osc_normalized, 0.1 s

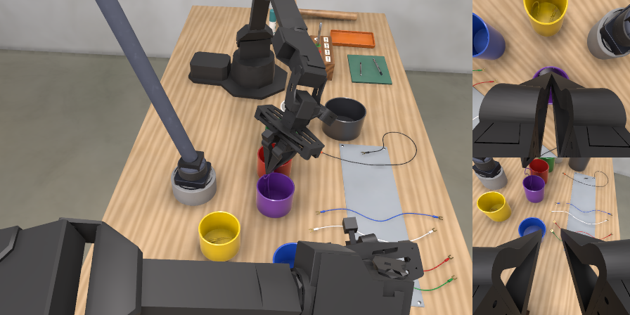R 297 -238 193, -11 71 -70, 94 31 16, 25. L 172 -27 127, -25 -24 -94, -73 68 2, 0. Camera 212 -594 706, -14 70 -70, 98 19 0

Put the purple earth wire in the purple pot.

[0.000, 0.000, 0.000, 0.000, 0.000, 0.000, 0.25, 0.055, 0.054, -0.076, 0.013, 0.004, 0.003, 1.00]
